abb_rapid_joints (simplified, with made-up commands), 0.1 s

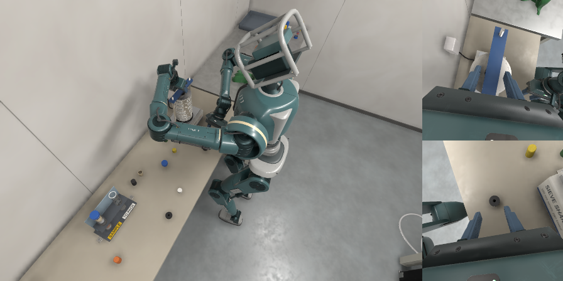R joints 78 28 -115 131 -139 48 40, 259 28 80, 8 52 -85, 98 -17 -2, 50. L joints 95 22 -87 88 -72 67 -26, 480 -45 285, -1 -51 -86, -100 1 1, 50. Torso joints 396. Base. Camera -27 731 1085, 22 -55 -81, -90 -43 4
T_ROB_R: MoveAbsJ [77.8,27.6,-115.1,131.3,-138.7,48.4,39.6], v10, fine, tool0;
T_ROB_R: g_MoveTo 50.0;
T_ROB_L: MoveAbsJ [95.0,22.0,-87.2,88.0,-71.9,67.1,-26.5], v10, fine, tool0;
T_ROB_L: g_MoveTo 50.4;
Set_torso [395.5];
Set_base [0.0,0.0,0.0];

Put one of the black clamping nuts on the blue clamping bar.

T_ROB_R: MoveAbsJ [76.6,26.4,-115.1,129.3,-139.3,48.1,39.5], v80, fine, tool0;
T_ROB_L: MoveAbsJ [95.7,23.2,-86.6,88.6,-71.1,68.1,-26.7], v50, fine, tool0;
Set_base [0.0,0.1,0.0];
